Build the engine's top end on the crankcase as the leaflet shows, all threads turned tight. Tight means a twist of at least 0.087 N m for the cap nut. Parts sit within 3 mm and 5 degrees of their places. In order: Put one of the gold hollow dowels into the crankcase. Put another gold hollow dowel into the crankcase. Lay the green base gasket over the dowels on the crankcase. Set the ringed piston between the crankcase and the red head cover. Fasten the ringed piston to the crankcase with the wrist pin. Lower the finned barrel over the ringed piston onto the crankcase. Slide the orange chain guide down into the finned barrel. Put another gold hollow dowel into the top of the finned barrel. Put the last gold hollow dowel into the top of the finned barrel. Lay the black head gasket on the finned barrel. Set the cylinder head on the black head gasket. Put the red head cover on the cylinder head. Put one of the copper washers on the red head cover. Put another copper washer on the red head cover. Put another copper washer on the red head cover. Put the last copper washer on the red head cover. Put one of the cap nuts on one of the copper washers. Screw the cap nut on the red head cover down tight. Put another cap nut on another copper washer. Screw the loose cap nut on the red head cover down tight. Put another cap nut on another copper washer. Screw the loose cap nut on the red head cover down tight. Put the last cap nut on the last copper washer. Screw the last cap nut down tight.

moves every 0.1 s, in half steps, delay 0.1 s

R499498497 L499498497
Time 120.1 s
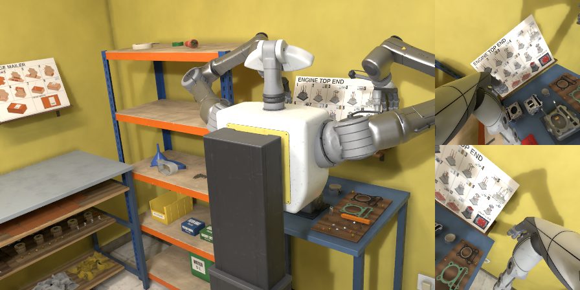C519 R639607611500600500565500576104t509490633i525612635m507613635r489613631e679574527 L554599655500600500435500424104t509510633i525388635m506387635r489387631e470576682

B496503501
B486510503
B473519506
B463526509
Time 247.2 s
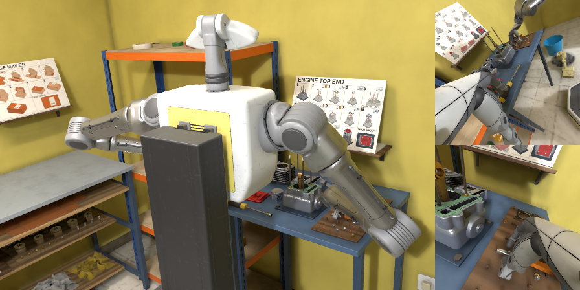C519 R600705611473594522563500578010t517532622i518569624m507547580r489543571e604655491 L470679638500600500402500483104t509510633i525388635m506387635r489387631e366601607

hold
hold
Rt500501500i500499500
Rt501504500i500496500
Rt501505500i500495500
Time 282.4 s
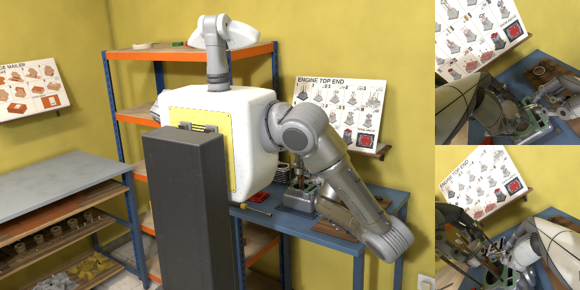C519 R583673629451537579585500553001t517538634i517562635m507548568r488547561e600658490 L573659641499599488434490425043t513482634i525426636m506420635r489426632e473629649

Rt498510497 Lt498473494
Rt498510497 Lt498473494
Rt498510497 Lt498473494
Rt498510497 Lt498473494
Rt498510497 L496504499500502500500t498473494
Rt497510497 L497508497500504500500t498473494r501506498
Rt497510497 L497510497t498473494
Rt497510497 L496512499t498473494
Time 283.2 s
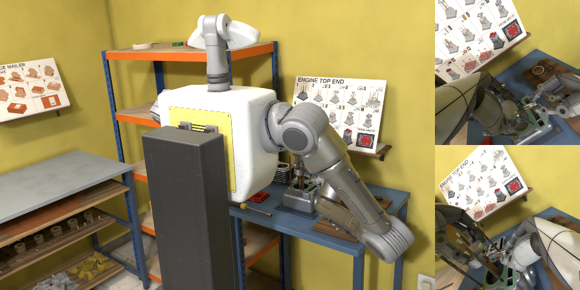C519 R583673629451537579585500553001t517538634i517562635m507548568r488547561e600658490 L573661640499599488433490427043t513482634i525426636m506420635r489426631e472630649

Rt497510497 L498516499t498473494r500505498
Rt497510497 L499522497t498473494
Rt497510497 L499522497t498473494
Rt497510497 L498518499t498473494r501504499
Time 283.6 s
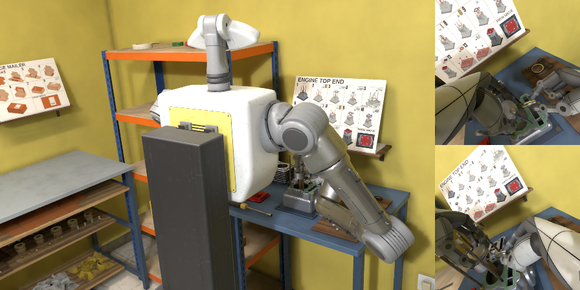C519 R583673629451537579585500553001t517538634i517562635m507548568r488547561e600658490 L573666640499599488433490426043t513482634i525426636m506420635r489426631e471632648

Rt497510497 L498510499t498473494
Rt497510497 L497504497t498473494
Rt497510497 L497502497t498473494
Rt497510497 Lt498473494
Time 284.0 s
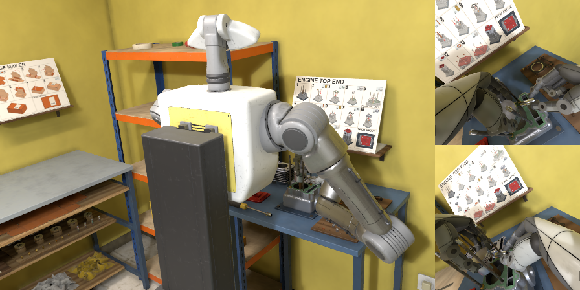C519 R583673629451537579585500553001t517538634i517562635m507548568r488547561e600658490 L573667640499599488433490427043t513482634i525426636m506420635r489426631e471633647

Rt497510497 Lt497473494
Rt497510497 Lt497473494
Rt497510497 Lt497473494
Rt497510497 Lt497473494
Rt497510497 Lt497473494
R496498501502502501500t497510497 Lt497473494
R491500503505502504500t497510497 Lt497473494
R488500505505502504500t497510497 Lt497473494
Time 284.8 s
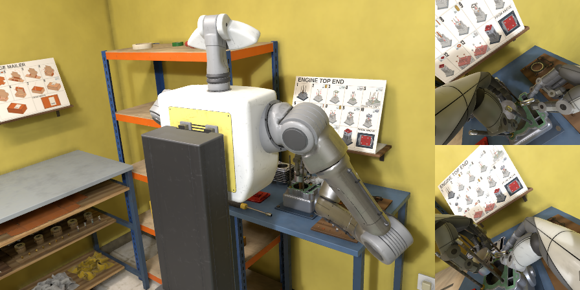C519 R583673630451535580585500552001t516538634i517562635m507548568r488547561e598660490 L573667640499599488433490427043t513482634i525426636m506420635r489426631e471633647

R488500505t497510497e487508508 Lt497473494
R490498505502500501500t497510497e494504511 Lt497473494
R491498508502500501500t497510497e494504511 Lt497473494
R492500506t497510497e497502510 Lt497473494r500504499
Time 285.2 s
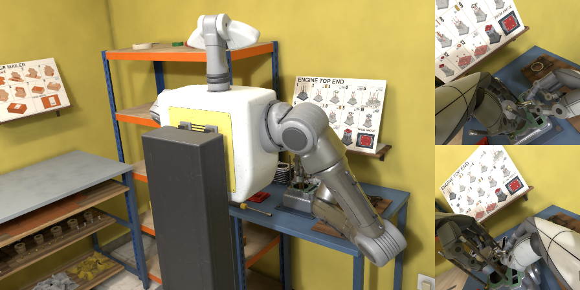C519 R581673631451534580585500552001t516538634i517562635m507548568r488547561e595661491 L573667640499599488433490427043t513482634i525426636m506420635r489426631e471633647

R493498502t497510497 Lt497473494
R492498498500498500500t497510497 Lt497473494
Rt497510497 Lt497473494
R494498498500498500500t497510497 Lt497473494
